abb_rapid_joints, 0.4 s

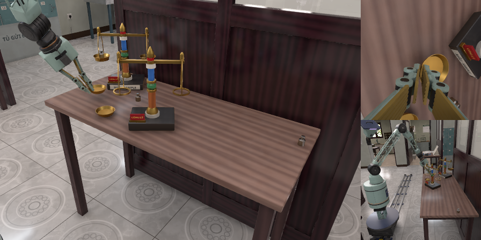R joints -27 40 111 -67 25 25, 819 246 825, 44 -22 -87, 77 -40 49, 5. Torso joints 11. Base. Camera -106 -638 1365, 79 35 -50, 42 -91 2
MoveAbsJ [-26.6,39.7,111.4,-67.2,25.2,25.1], vmax, fine, tool0;
g_MoveTo 4.9;
Set_torso [11.2];
Set_base [0.0,0.0,0.0];

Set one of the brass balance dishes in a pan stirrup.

MoveAbsJ [-26.4,33.1,116.0,-57.9,32.8,28.8], vmax, fine, tool0;
g_MoveTo 0.0;
Set_base [-0.1,0.0,0.0];
